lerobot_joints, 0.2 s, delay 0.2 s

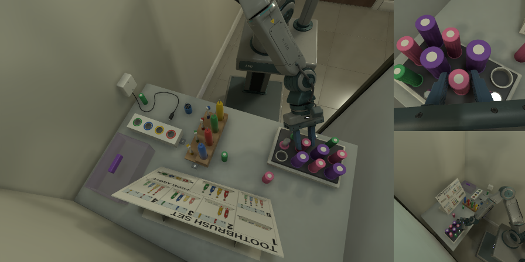R joints 37 42 63 128 -128 25 -81, 568 168 83, 60 33 -72, 47 -88 -1, 36. Torso joints 472. Camera 889 -54 775, -39 -20 -90, -24 96 -11
{"j1.pos": 37.0, "j2.pos": 41.8, "j3.pos": 63.1, "j4.pos": 128.2, "j5.pos": -128.4, "j6.pos": 25.1, "j7.pos": -80.6, "grip.pos": 33, "t1.pos": 472.2}

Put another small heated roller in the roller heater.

{"j1.pos": 38.4, "j2.pos": 32.0, "j3.pos": 63.1, "j4.pos": 126.9, "j5.pos": -116.3, "j6.pos": 18.2, "j7.pos": -85.4, "grip.pos": 33, "t1.pos": 472.2}
